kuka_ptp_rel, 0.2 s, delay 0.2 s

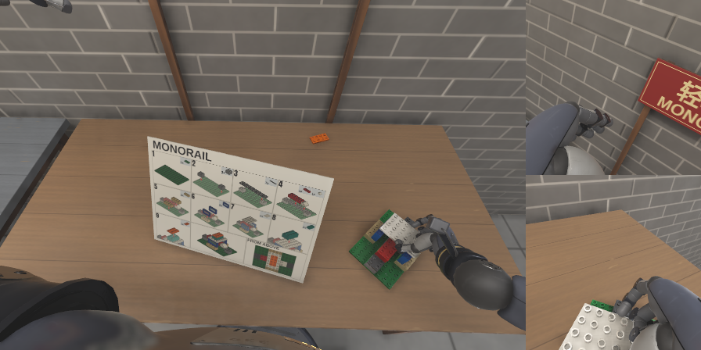R joints 29 75 -75 128 -2 -54 133, 422 -274 94, 27 42 -87, 81 -58 -3, 36, tips 16 12 113, 15 80 111, 6 45 63, -11 43 56, -22 42 51. L joints 13 78 40 139 67 -94 110, 420 369 560, 73 -39 -56, -52 -85 -8, 96, tips 15 12 123, 21 -106 124, 4 -106 125, -13 -107 122, -28 -104 102. Torso joints 781. Base. Head 13 55. Camera 120 16 681, 55 12 -82, 22 -98 0

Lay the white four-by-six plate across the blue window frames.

R: PTP_REL {A1 -0.69, A2 -0.86, A3 -0.14, A4 -1.23, A5 -1.10, A6 0.43, A7 0.52}
R: GRIP(20.7)
L: PTP_REL {A1 -0.03, A2 0.07, A3 -0.09, A4 -0.03, A5 -0.04, A6 0.09, A7 0.05}
